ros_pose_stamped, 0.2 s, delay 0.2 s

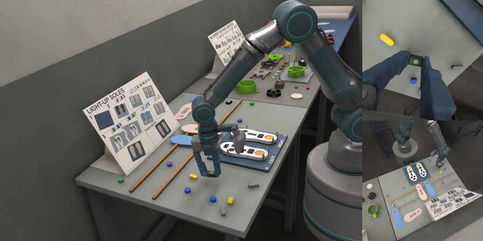R 367 340 850, -9 -6 -99, -86 -50 11, 31. Base. Camera -283 1122 1594, 63 -62 -46, -73 -67 -10
pose: {position: {x: 0.3669, y: 0.3400, z: 0.8504}, orientation: {x: 0.866, y: -0.497, z: -0.027, w: 0.048}}
gripper: {position: 0.0307}
base: {forward: 0.0000, left: 0.0000, turn_left: 0.000}

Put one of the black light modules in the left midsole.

pose: {position: {x: 0.3636, y: 0.2427, z: 0.8700}, orientation: {x: 0.969, y: -0.238, z: -0.011, w: 0.058}}
gripper: {position: 0.0281}
base: {forward: 0.0001, left: -0.0001, turn_left: 0.000}
